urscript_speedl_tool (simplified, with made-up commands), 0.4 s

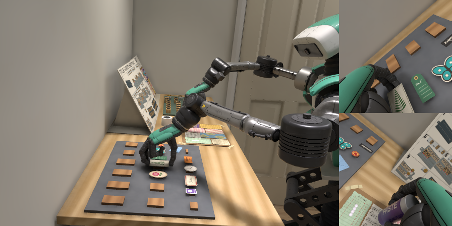R 125 343 1163, 6 100 -3, -100 6 0, 24, tips 15 25 124, 24 65 126, 6 64 125, -10 43 55, -22 42 51. L -7 411 843, -1 100 -2, 100 0 -2, 58, tips 15 -9 124, 24 -82 125, 6 -82 125, -10 -40 64, -22 -39 59. Base. Camera 440, 2 28 96, 100 -6 0

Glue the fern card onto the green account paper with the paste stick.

right: speedl(in_tool([0.000, 0.000, 0.000, 0.00, 0.00, 0.00]), a=5)
right: rq_move(231)
right: set_thumb([0.000, 0.000, 0.000])
right: set_index([0.000, 0.000, 0.000])
right: set_middle([0.000, 0.000, 0.000])
right: set_ring([0.000, 0.000, 0.000])
right: set_little([0.000, 0.000, 0.000])
left: speedl(in_tool([0.000, 0.002, -0.049, 0.00, 0.00, 0.00]), a=5)
left: rq_move(106)
left: set_thumb([0.000, 0.000, 0.000])
left: set_index([0.000, 0.000, 0.000])
left: set_middle([0.000, 0.000, 0.000])
left: set_ring([0.000, 0.000, 0.000])
left: set_little([0.000, 0.000, 0.000])
set_base([0.000, 0.000, 0.000])
